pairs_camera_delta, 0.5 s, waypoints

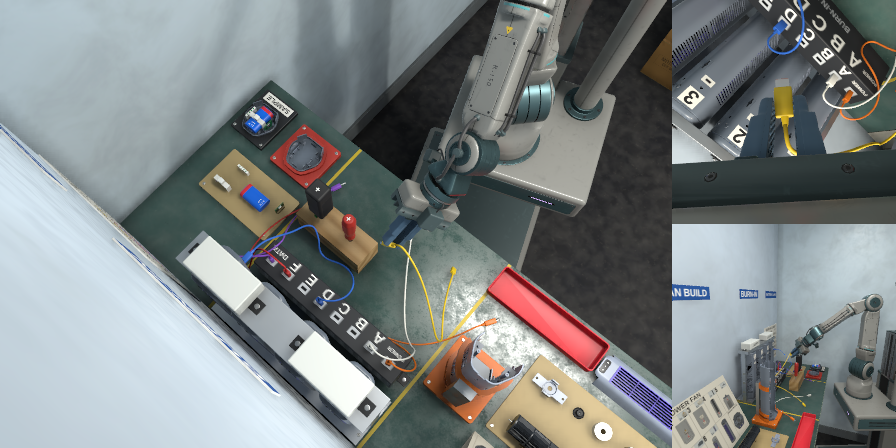R 108 29 1103, -52 64 56, 84 27 47, 15. Camera 1351, -5 -34 -94

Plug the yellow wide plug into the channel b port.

position x=-31 y=+87 z=+53 rotation rx=-16.8 ry=+23.7 rz=+11.8 grip=-15
